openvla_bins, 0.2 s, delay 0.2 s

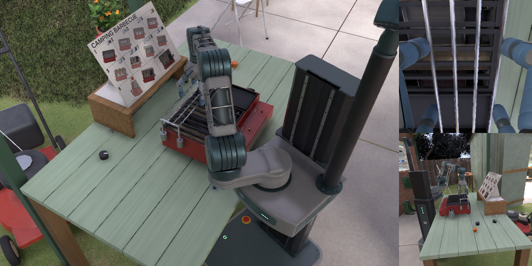R -7 -177 1512, 1 69 72, -25 -70 67, 119, tips 0 -69 157, 69 0 158, 0 69 158, -69 0 158. Base. Camera 1167, -1 -69 -72

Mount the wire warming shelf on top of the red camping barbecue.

128 128 128 128 128 128 206 128 124 128 133 128 128 128 132 128 123 128 128 128 128 128
